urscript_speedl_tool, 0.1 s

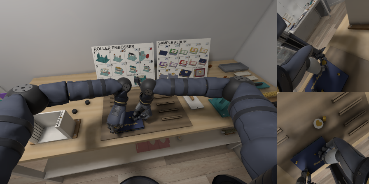R -21 527 318, -63 70 -33, 62 72 32, 0, tips 16 41 124, 24 50 125, 5 46 123, -9 41 61, -21 40 55. L -115 525 269, 0 100 0, 34 0 94, 16, tips 15 -30 124, 24 -60 125, 6 -62 126, -10 -43 56, -22 -42 51. Base. Head -10 46. Camera 574, 0 72 70, 100 0 0

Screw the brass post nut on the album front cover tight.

speedl(in_tool([0.000, 0.000, 0.000, 0.00, 0.00, 0.00]), a=5) # right
rq_move(255) # right
set_thumb([0.000, 0.000, 0.000]) # right
set_index([0.000, 0.000, 0.000]) # right
set_middle([0.000, 0.000, 0.000]) # right
set_ring([0.000, 0.000, 0.000]) # right
set_little([0.000, 0.000, 0.000]) # right
speedl(in_tool([-0.001, -0.012, -0.005, 0.00, 0.03, -1.72]), a=5) # left
rq_move(200) # left
set_thumb([0.000, 0.000, 0.000]) # left
set_index([0.000, 0.000, 0.000]) # left
set_middle([0.000, 0.000, 0.000]) # left
set_ring([0.000, 0.000, 0.000]) # left
set_little([0.000, 0.000, 0.000]) # left
set_base([0.000, 0.000, 0.00])
set_head([0.00, 0.00])
